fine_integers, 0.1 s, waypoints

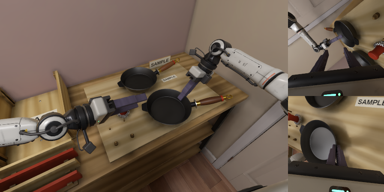R 544 -325 49, 0 42 -91, 31 -86 -40, 5. L 468 -93 172, 31 -91 -26, 37 37 -85, 60. Head -16 46. Camera 149 -23 540, 67 -19 -72, -27 -96 0
54362,-32470,4918,-26748,-4290,-1013,523,46795,-9254,17202,1805,21669,-15225,6034,-2768,8056

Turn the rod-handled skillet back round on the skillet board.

55614,-28881,5406,-25752,-7909,-204,0,46705,-9100,17224,1786,21655,-15250,6034,-2743,8045
